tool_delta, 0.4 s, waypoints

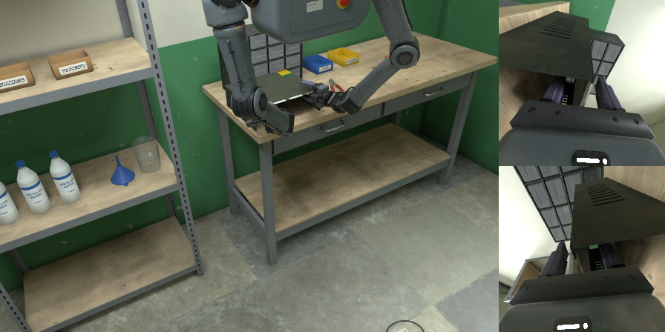R 192 777 1680, -65 0 76, 0 100 0, 57. L -7 777 1577, -25 0 97, 0 -100 -1, 55. Base. Camera 1781, -4 57 82, 100 7 0

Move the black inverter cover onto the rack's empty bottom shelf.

R499500503500500500497 L500500503500500500500 B500500500
